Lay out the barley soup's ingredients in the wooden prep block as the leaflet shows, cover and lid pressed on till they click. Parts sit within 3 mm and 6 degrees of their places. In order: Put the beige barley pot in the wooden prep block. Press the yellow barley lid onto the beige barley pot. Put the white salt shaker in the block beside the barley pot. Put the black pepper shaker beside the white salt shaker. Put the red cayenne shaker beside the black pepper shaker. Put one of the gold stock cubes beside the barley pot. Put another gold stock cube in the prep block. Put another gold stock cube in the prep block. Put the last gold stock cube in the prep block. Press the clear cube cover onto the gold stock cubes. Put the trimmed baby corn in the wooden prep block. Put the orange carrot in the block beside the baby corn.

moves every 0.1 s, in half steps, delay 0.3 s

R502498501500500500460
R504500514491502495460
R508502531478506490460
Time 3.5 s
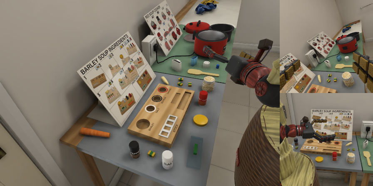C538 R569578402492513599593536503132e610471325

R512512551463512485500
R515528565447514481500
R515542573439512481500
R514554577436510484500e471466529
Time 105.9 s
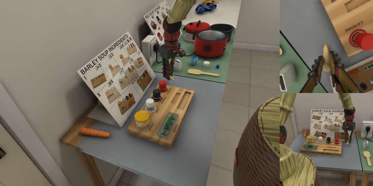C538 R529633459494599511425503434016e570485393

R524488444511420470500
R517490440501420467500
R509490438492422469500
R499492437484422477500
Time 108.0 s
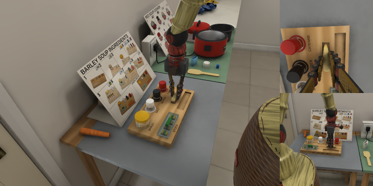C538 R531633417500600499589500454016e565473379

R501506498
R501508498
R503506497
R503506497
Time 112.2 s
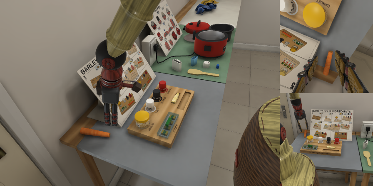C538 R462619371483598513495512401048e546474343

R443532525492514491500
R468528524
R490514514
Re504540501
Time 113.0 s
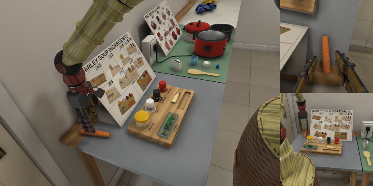C538 R441629375500600500476500403048e523498351

R503498505
hold
hold
hold
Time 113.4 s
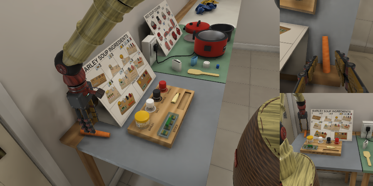C538 R441629375500600500476500403048e523498351

R499512502
R495530503
R495546505
R495548505500500500489
R499540502
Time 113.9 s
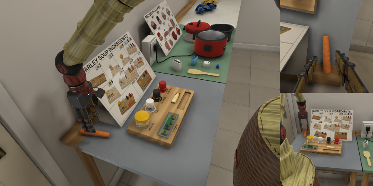C538 R441630375500600500476500403048e523499351

R502528501499500502466
hold
R504502501
hold
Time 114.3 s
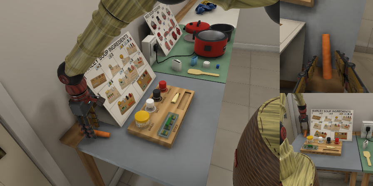C538 R439640376501600500476500403048e519507352

hold
hold
hold
hold
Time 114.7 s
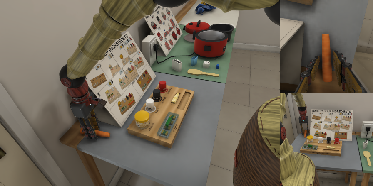C538 R439642376500600500476500403034e519508352

hold
hold
R502492501
R502474501
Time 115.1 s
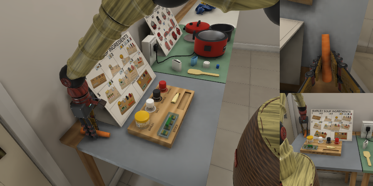C538 R439642376500600500476500403024e519508352

R504450501500498500500
R510418501502492507500
R520398502506484514500
R545398504513476520500
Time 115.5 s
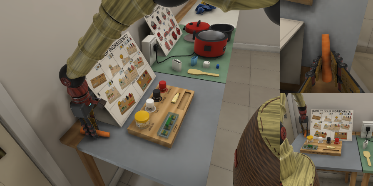C538 R439641376500600500476500403024e519507352

R567412507518472524500
R585432510524470524500
R594448512531470521500
R601464512535470516500
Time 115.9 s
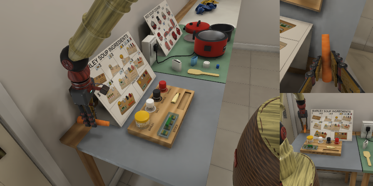C538 R443623376490599504487503401024e530489349

R592478512533472507500
R584486513534474499500
R582490517533476495500
R601492525534472485500
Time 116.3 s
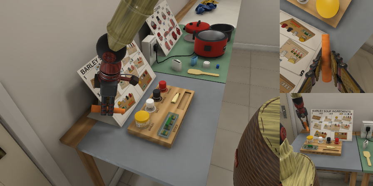C538 R462612378471594521506523403024e551471343

R621496534533468470500e546492490
R629504545525466457500
R623510552512466449500
R610516552497468453500
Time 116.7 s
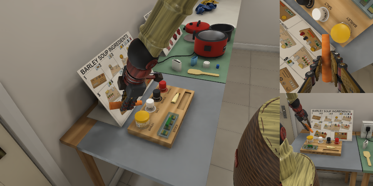C538 R480610381469588536526544414024e566469338

R598516551484470460500
R588514550477472471500
R578514547475474478500
R572516546475476485500
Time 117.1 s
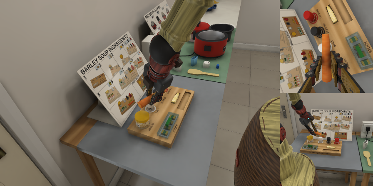C538 R505613390487591539559539429024e569463342

R568516544477478487500
R570518547476476489500
R573522552475474493500
R569530551478476496500
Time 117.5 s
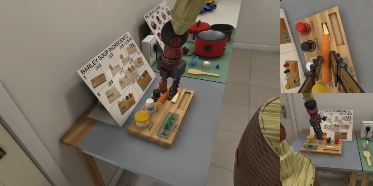C538 R521616400496598521577516438024e569459355

R555546541484482498500
R537556523492488498500
R516550509
R502532499
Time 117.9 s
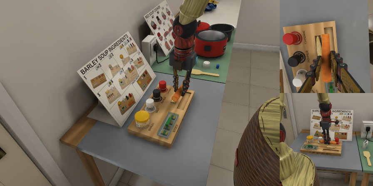C538 R536622410499600503587502450024e572462370

R499512496
hold
hold
hold
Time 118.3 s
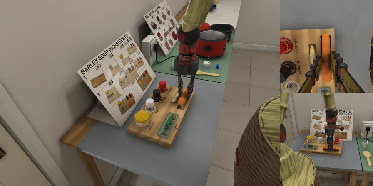C538 R540632414500600500589500455024e569469379

hold
hold
R500496494
hold
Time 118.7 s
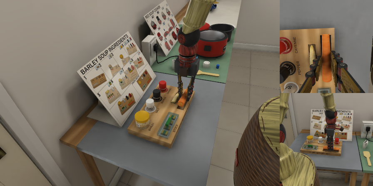C538 R540633414500600500589500455024e569469379

hold
hold
hold
hold
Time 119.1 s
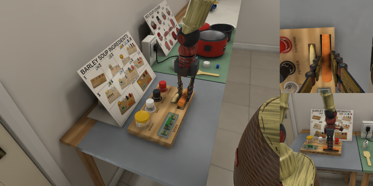C538 R540633413500600500589500455024e569469379

R501498496
R502502494500498500500
R502508494
R501508498
R501508498
R501508498
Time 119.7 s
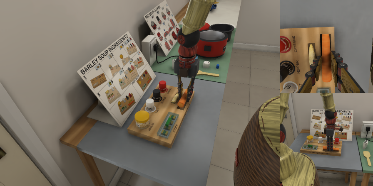C538 R540633413500600500589500455024e568469379

R503508497
R502508499
R502508499
R501496498
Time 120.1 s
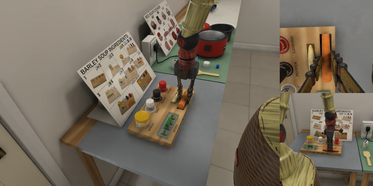C538 R540636413500600500589500455024e567471380

hold
hold
hold
hold
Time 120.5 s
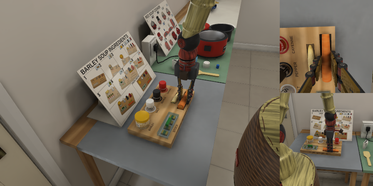C538 R540636413500600500589500455024e567472381

hold
R503496497500500500510
R503496497500500500508
hold
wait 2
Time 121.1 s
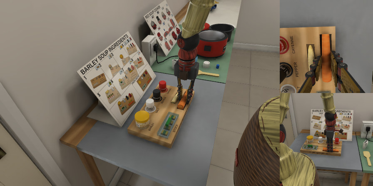C538 R540636413500600500590500455024e567471381

hold
R501498498
hold
R501490498
